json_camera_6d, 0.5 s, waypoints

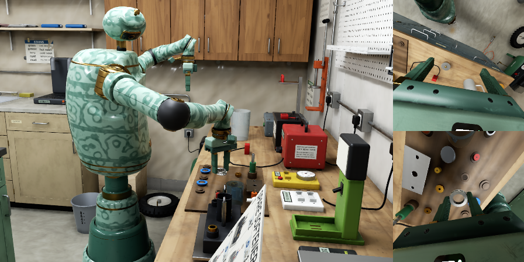R 88 137 1338, 0 97 25, -85 13 -51, 39. L -44 -218 1832, -1 97 24, -4 -24 97, 110. Base. Camera 542, 1 -97 -24
{"right": {"position": [0.088, 0.137, 1.338], "rotation": [0.528, 0.209, -0.823, -0.849, 0.128, -0.513], "gripper": 0.039}, "left": {"position": [-0.044, -0.218, 1.832], "rotation": [-0.999, -0.003, -0.043, -0.041, -0.242, 0.969], "gripper": 0.110}, "base": [0.000, 0.000, 0.000]}

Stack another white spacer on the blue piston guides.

{"right": {"position": [0.082, 0.117, 1.140], "rotation": [0.200, 0.235, -0.951, -0.980, 0.035, -0.197], "gripper": 0.033}, "left": {"position": [-0.044, -0.218, 1.831], "rotation": [-0.999, -0.002, -0.043, -0.041, -0.243, 0.969], "gripper": 0.110}, "base": [0.000, 0.000, 0.000]}
